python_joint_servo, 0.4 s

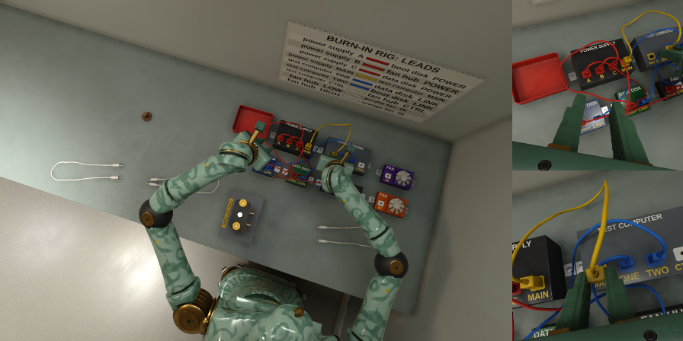R joints 115 9 -92 65 -138 90 -147, 726 -42 121, 57 -1 -82, -1 -100 0, 17. L joints 128 41 -81 83 125 -98 46, 648 192 275, 49 -29 -82, -50 -87 0, 27. Torso joints 192. Base. Camera 382 144 1272, 18 5 -98, 31 -95 1
right.servo_j([2.004, 0.162, -1.599, 1.141, -2.404, 1.565, -2.560])
right.gripper.move(0.017)
left.servo_j([2.227, 0.710, -1.415, 1.456, 2.186, -1.703, 0.798])
left.gripper.move(0.027)
torso.move(0.192)
base.move(0.000, 0.000, 0.000)

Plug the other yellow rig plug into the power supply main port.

right.servo_j([1.989, 0.155, -1.596, 1.082, -2.392, 1.533, -2.596])
right.gripper.move(0.000)
